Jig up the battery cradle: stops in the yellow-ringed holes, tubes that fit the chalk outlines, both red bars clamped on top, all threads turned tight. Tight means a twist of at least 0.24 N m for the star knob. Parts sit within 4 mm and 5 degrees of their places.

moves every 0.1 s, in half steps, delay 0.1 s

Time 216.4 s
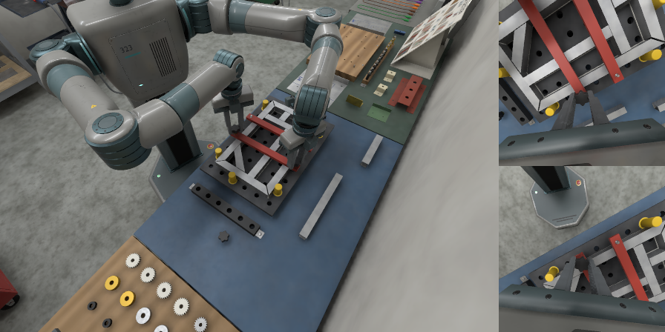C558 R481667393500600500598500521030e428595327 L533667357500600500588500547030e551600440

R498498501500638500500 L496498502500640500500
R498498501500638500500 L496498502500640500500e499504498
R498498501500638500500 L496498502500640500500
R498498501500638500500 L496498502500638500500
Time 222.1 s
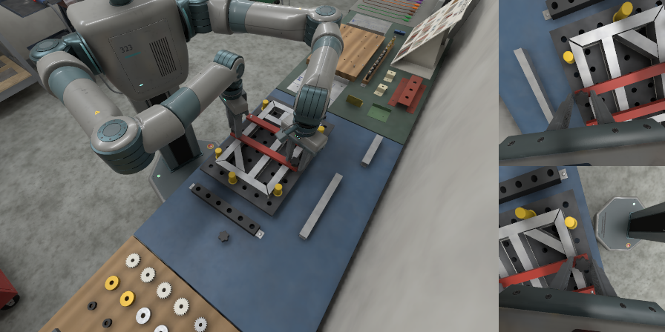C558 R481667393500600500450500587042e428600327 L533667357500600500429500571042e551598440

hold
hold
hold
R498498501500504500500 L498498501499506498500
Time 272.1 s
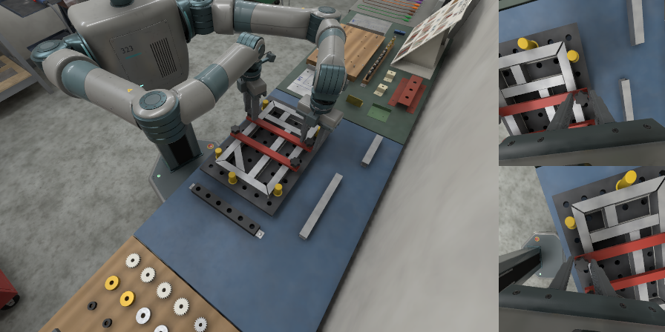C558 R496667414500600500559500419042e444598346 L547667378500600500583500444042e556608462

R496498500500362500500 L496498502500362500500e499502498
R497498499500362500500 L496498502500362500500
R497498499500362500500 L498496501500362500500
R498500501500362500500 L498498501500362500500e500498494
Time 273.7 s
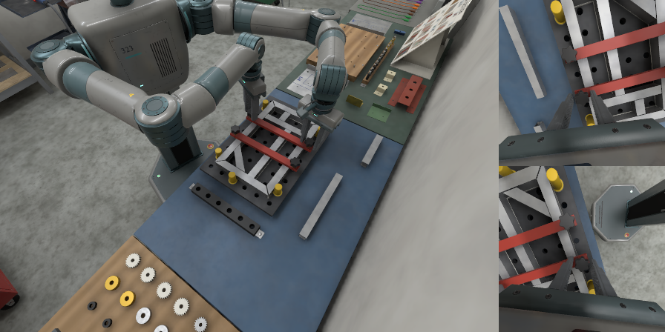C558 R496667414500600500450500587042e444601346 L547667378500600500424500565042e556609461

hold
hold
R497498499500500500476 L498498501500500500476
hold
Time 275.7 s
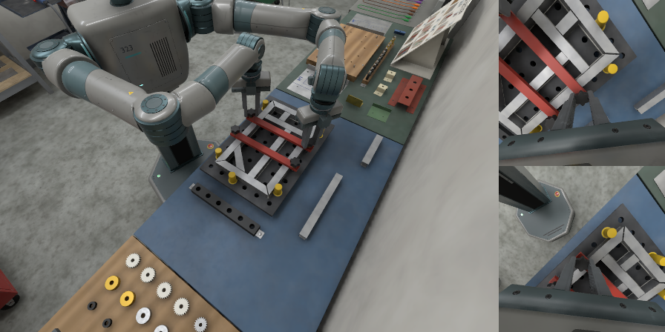C558 R496667413500600500600500494030e444600346 L547667378500600500596500527030e556608461

R498500501499640498500 L496498502500638500500
R498500501499640498500 L496498502500638500500
R498500501499640498500 L496498502500638500500e500494494
R498500501499638498500 L496498502500638500500
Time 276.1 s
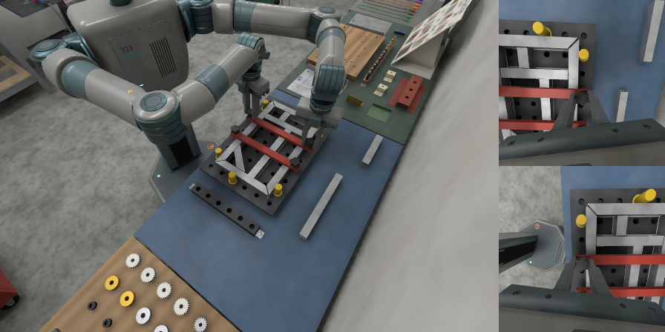C558 R496667413500600500565500424030e444599346 L547667378500600500586500450030e556608462

R498500501499638498500 L496498502500640500500
R498500501499638498500 L496498502502640499500
R498500501499638498500 L496498502502640499500
R498500501499640498500 L498498501502638499500e499500492
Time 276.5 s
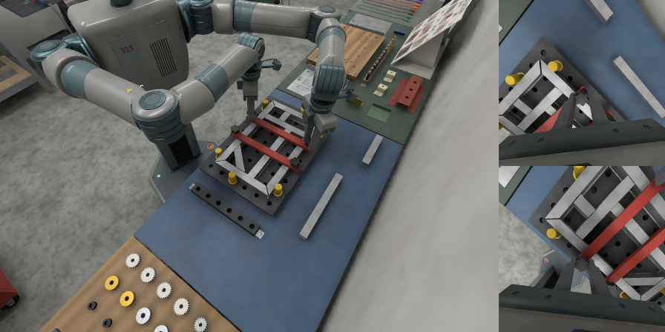C558 R496667414500600500490500401030e444598346 L547667378500600500523500403030e556608462

R498500501499640498500 L498498501502638499500
R498500501500640500500 L498498501502638499500
R498500501500638500500 L498498501502638499500
R498500501500638500500 L498498501502638499500e500494494
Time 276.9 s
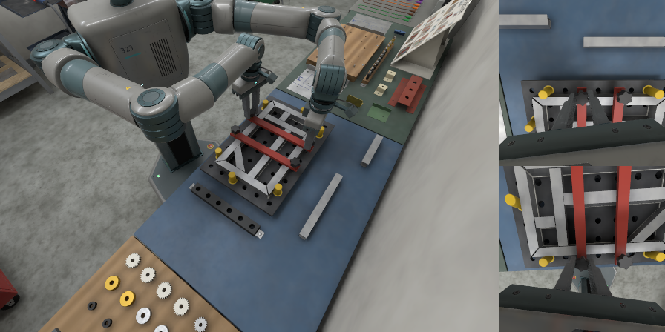C558 R496667414500600500421500439030e444597346 L547667378500600500446500416030e556608462

R497500499500618500500 L498498501502618499500
R497500499500576500500 L498498501502578499500
hold
R497500499500512500500
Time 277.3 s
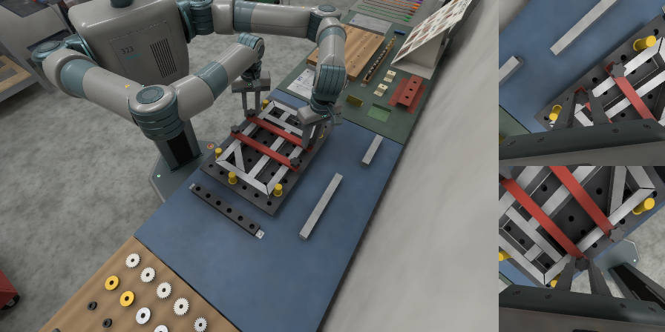C558 R496667414500600500400500495030e444595346 L547667378500600500408500462030e556607462

hold
hold
R497500499500500500512 L498498501500500500512
hold
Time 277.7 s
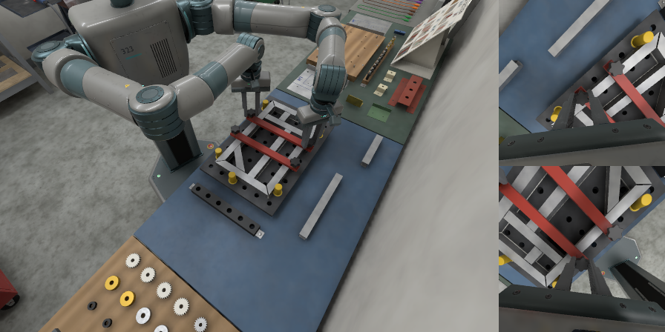C558 R496667414500600500400500498033e444595346 L547667378500600500406500465035e556607462

R498498501500494500500 L496498502502494499500
R496496502500460500500 L496498502501460497500
R496496502500416500500 L496498500501416497500
R496498502500382500500 L496498500500384500500
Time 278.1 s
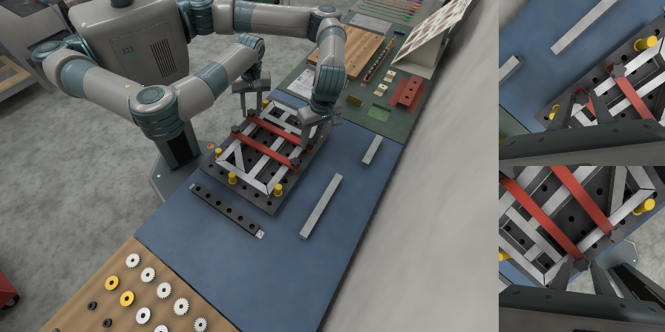C558 R496667413500600500401500486042e444595346 L547667378500600500411500454042e556607462

R498498501499368498500 L498498501500368500500e500500500
R498500501499364498500 L498496501500364500500
R497498499499362498500 L498496501499362498500
R496498500500362500500 L496496500499362498500
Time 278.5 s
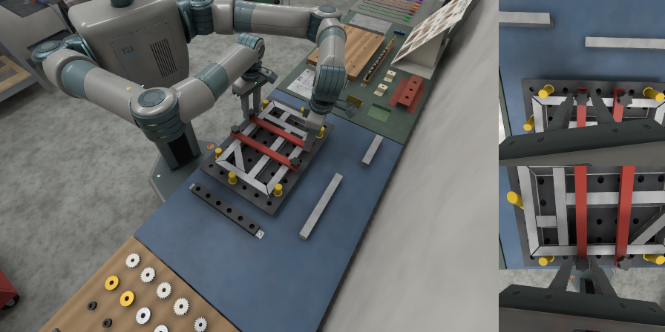C558 R496667414500600500437500422042e444597346 L547667378500600500467500406042e556607462

R496498500500362500500 L496498502500360500500
R498498501500362500500 L498498501500360500500e499504498
R498498501500360500500 L498498501500362500500
R498498501500360500500 L496498502500362500500
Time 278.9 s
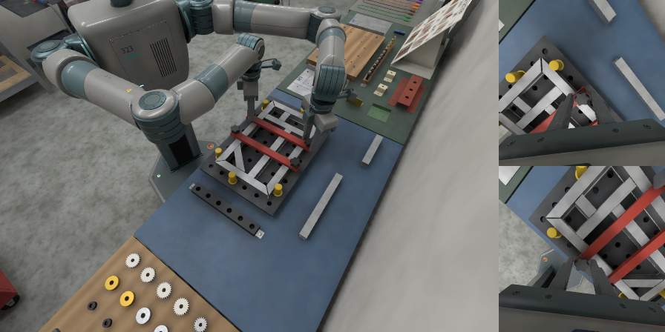C558 R496667413500600500513500401042e444598346 L547667378500600500546500411042e556608462

R496500502499362498500 L496500500500362500500e500498494
R498498501499362498500 L497498499500362500500
R497498499500362500500 L498496501500362500500
R497496499500362500500 L496496502500362500500
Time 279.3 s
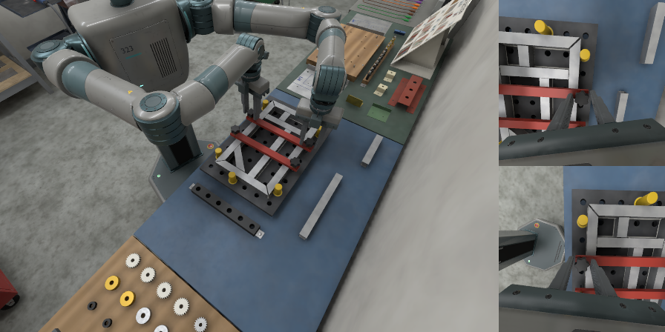C558 R496667414500600500581500441042e444599346 L547667378500600500596500471042e556608462

R496498502500362500500 L496496502500360500500
R496498502500362500500 L496498502500360500500
R496498502500362500500 L497498499500362500500e499504498
R498498501500360500500 L497498499500362500500
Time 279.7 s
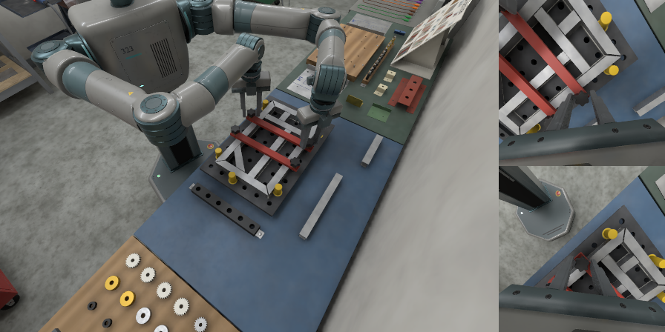C558 R496667414500600500599500517042e444600346 L547667378500600500587500549042e556609462

R498498501499360498500 L497498499500362500500
R496500500499362498500 L496498502500362500500e500502500
R496498500500362500500 L498498501500362500500
R496498500498362501500 L498496501500362500500
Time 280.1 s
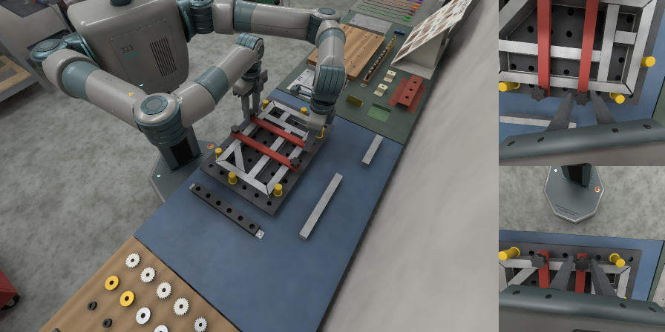C558 R496667413501600500556500583042e444601346 L547667378500600500525500597042e556609461

R498498501498362501500 L498496501500360500500e500500494
R498498501500362500500 L496498502500360500500
R498498501500366500500 L496498502500366500500
R498498501500402500500 L496496500500402500500
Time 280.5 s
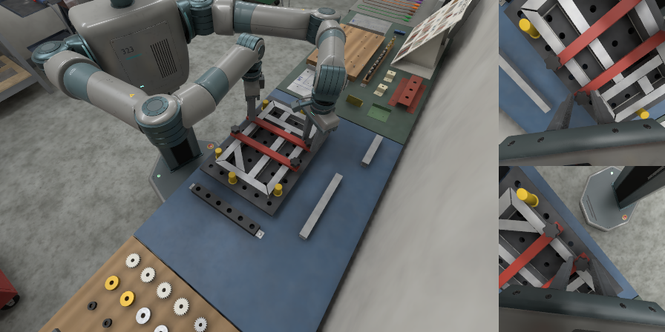C558 R496667414500600500479500598042e444602346 L547667378500600500447500585042e556609461

R496498502499444498500 L496498500500446500500
hold
L498498501
R497498499500500500500
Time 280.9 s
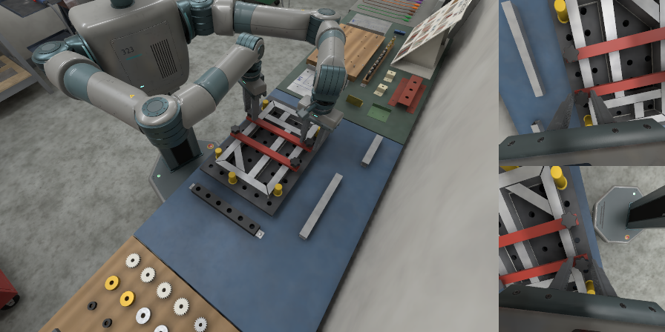C558 R496667414500600500448500585042e444602346 L547667378500600500423500563042e556610461

R497498499500500500476 L498498501499500498476
hold
hold
hold
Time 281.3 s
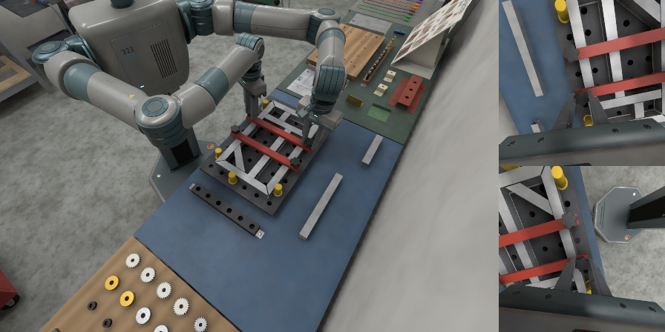C558 R496667414500600500448500585030e444602346 L547667378500600500422500563030e556610462

R498498501500506500500 L496498502500504500500
R498498501500542500500 L496498502500540500500
R498498501500584500500 L496498502500584500500e499498498
R498498501500618500500 L496498502500618500500
R498498501500632500500 L496498502500632500500
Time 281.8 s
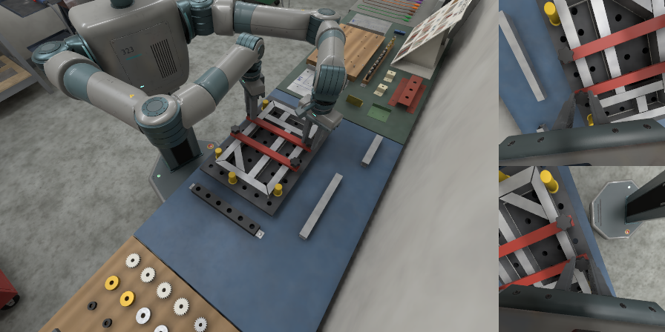C558 R496667414500600500466500594030e444602346 L547667378500600500436500577030e556610462

R498498501500636500500 L496498502500638500500
R498498501500638500500 L496498502500638500500e500494494
R498498501500638500500 L496498502500640500500
R498498501500640500500 L496498502500640500500
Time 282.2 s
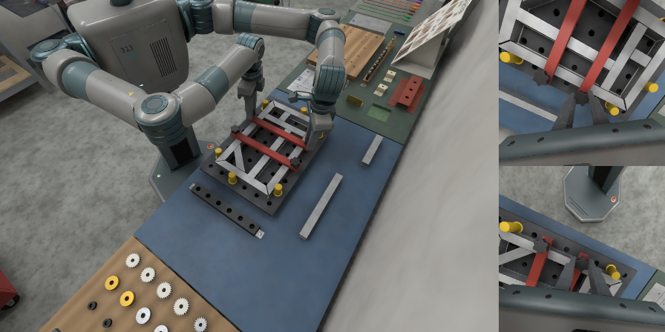C558 R496667414500600500541500591030e445600346 L547667378500600500508500600030e556609462

R498498501502638499500e499508498 L496498502500640500500
R498498501502638499500 L496498502500640500500
R498500501502638499500 L496498502500638500500
R498500501502640499500 L496498502500638500500
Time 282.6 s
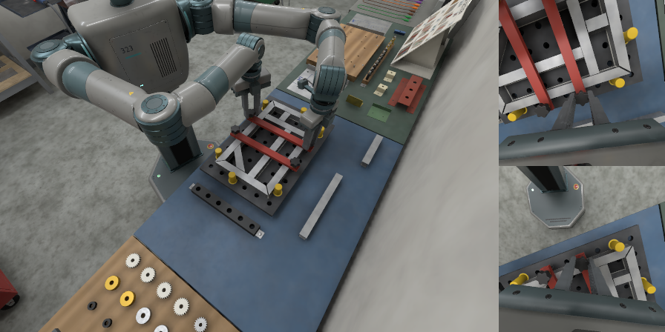C558 R496667414500600500594500534030e445601346 L547667378500600500578500563030e556608462

R498500501502640499500 L496498502500638500500e500498500
R498500501502640499500 L496498502500640500500
R498500501500638500500 L496498502500640500500
R498500501499638498500 L496498502500638500500
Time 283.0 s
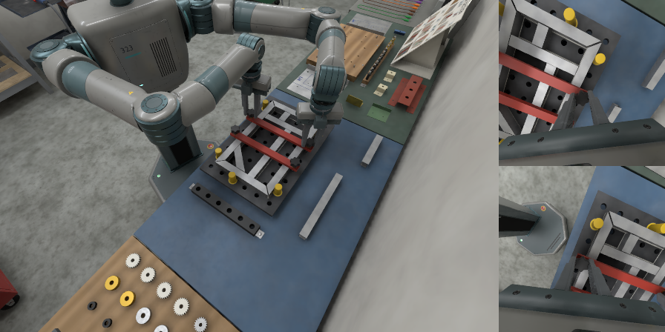C558 R496667414500600500589500455030e445600346 L547667378500600500599500488030e556608462

R498500501499638498500 L496498502500638500500e500500500
R498500501499638498500 L496498502500638500500
R498500501499640498500 L496498502500640500500
R498500501499640498500 L498498501500640500500e500496494
